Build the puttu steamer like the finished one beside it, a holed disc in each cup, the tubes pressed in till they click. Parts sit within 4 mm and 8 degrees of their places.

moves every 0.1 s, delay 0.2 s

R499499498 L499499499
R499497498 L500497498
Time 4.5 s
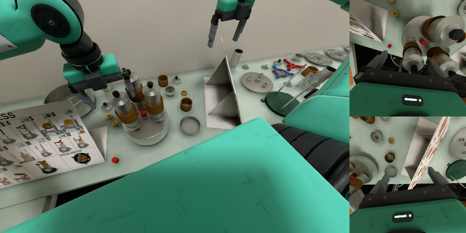C557 R545561376500600501591500541110e622523325 L448575313500600500591500541110e365531274 E476557

R500492499e498492501 L500493498e500494500
R500485499e499485501 L499486499e500487500
R499479498e498480502 L499480499e500482501
R499475498e498478502 L500475498e500479501
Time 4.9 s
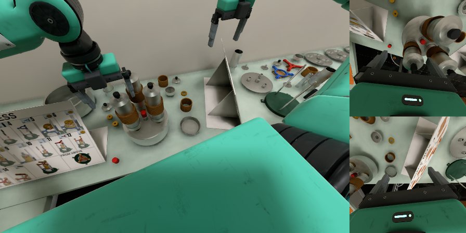C557 R545561376500600500591500541110e622523325 L448575313500600500591500541110e365531274 E476557

R500473498e498477501 L500474498e500478500
R500476498e498478501 L499477499e500480500
R499479499e498479502 L499480499e500482500
R499480499e498480502 L500480499e500482501
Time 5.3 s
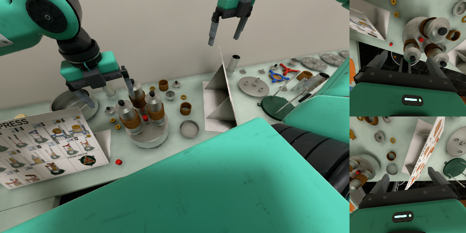C557 R545559376500600500591500541110e622523325 L448573313500600500591500541110e365532274 E476557

R499479499e499480501 L500480498e500481501
R500479498e499479501 L499480498e500481500
R500479498e499479501 L499479498e500481500
R499480498e498480501 L500480498e500482501
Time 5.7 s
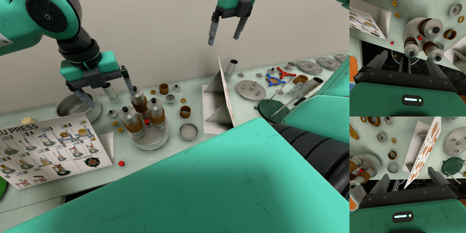C557 R545559376500600500591500541110e622524325 L448573312500600500591500541110e365532274 E476557

R499481499e498481502 L500481499e500483501
R500480499e498480502 L499480499e500482500
R500480498e499480501 L499481499e500482500
R499484498e499482501 L499485498e499484501
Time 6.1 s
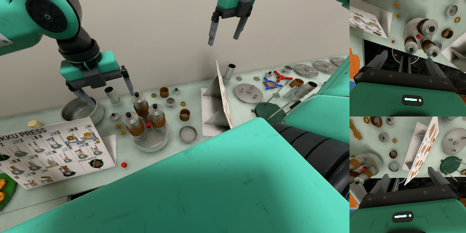C557 R545559376500600500591500541110e622522325 L448573313500600500591500541110e365531274 E476557

R499491498e499487502 L500492498e499490501
hold
hold
hold
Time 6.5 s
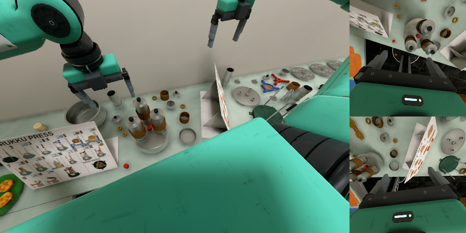C557 R545561376500600501591500541110e622523325 L448575313500600500591500541110e365532274 E476557

L499498498
hold
E509496
E532487
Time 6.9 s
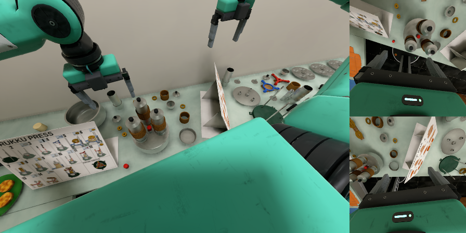C557 R545561376500600500591500541110e622523325 L448575313500600500591500541110e365531274 E476557

E561475
E581466
E581466
E559475
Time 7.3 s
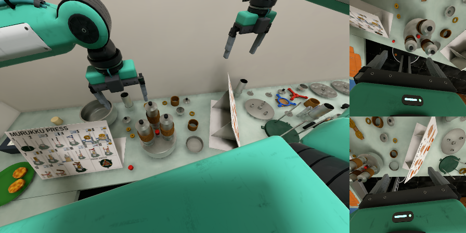C552 R574563362500600501598500521110e638524296 L466577320500600500598500521110e376533300 E488552

hold
hold
hold
hold
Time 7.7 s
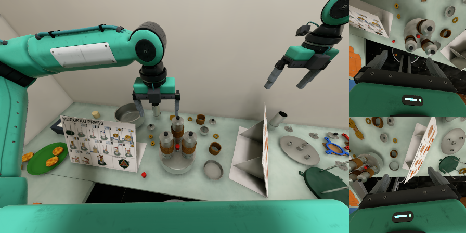C547 R598564343500600501600500501110e648526266 L484578324500600500600500502110e392534322 E500547

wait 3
B499497501
B497491503
B494482507
B491473510
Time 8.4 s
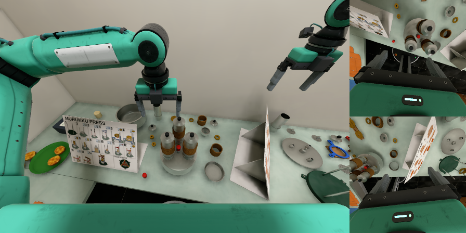C547 R599564342500600501600500500110e650526265 L485578324500600500600500501110e394534321 E500547

B489465513
B487459515
B485453517
B484447519
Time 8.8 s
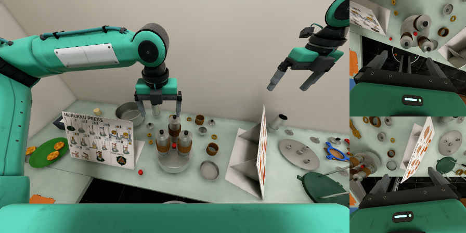C547 R599564342500600501600500500110e651526265 L485578324500600500600500501110e395534321 E500547

B482442521
B481439523
B481437523
B480435524
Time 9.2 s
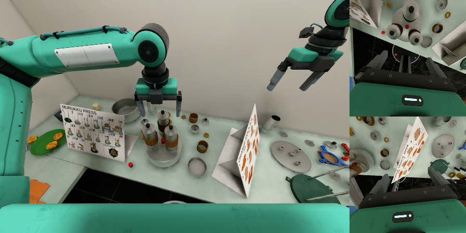C547 R599564342500600501600500500110e649526265 L485578324500600500600500501110e393534322 E500547

B480435524
B480436524
B481438522
B482441521
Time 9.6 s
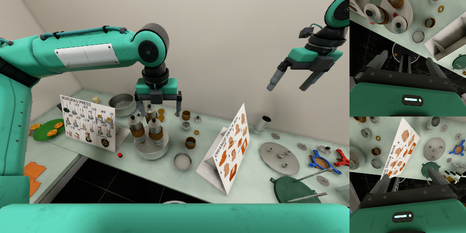C547 R598564343500600501600500500110e648526265 L484578324500600500600500501110e392534322 E500547

B483446520
B485451518
B487458516
B489464513
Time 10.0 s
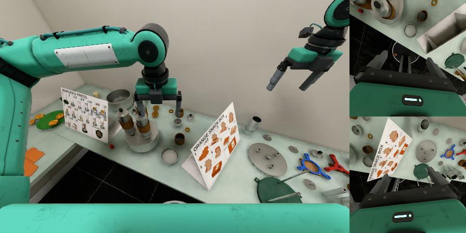C547 R598564343500600501600500500110e648526266 L484578324500600500600500501110e392534322 E500547

B491472510
B493480508
B496488505
hold
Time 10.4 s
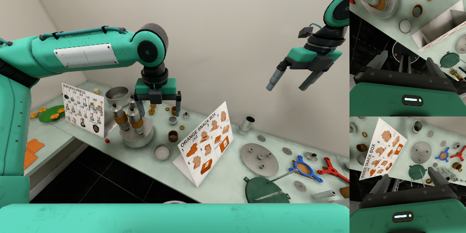C547 R598564343500600501600500500110e647526266 L484578324500600500600500501110e391535322 E500547

hold
R499502499 L492501502 B500500500
R502507497500499500493 L484503504500500500491
R505514494500498500500 L473506507
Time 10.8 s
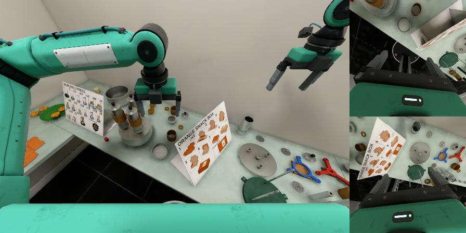C547 R598564343500600501600500500110e648526265 L484578324500600500600500501110e391535322 E500547

R506520493500497500490 L462509511500500500492
R506526494500496500500 L453511514
R506531493500495500492 L448512516500500500492
R508533493500494500500 L448512517
